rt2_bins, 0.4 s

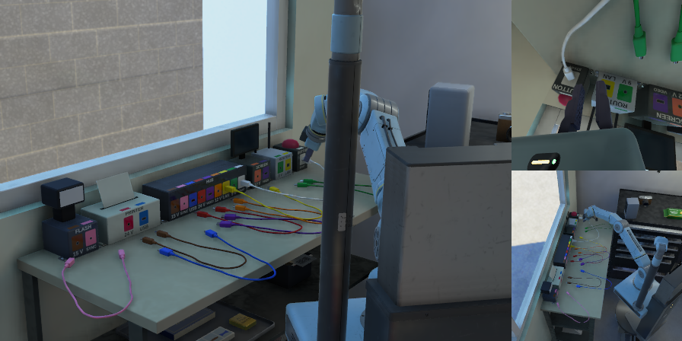R 843 1 69, 48 15 -86, -78 52 -35, 18. Base. Camera -1134 526 651, 94 -17 -29, -18 -98 1

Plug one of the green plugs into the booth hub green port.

0 93 137 126 133 170 169 190 128 128 128
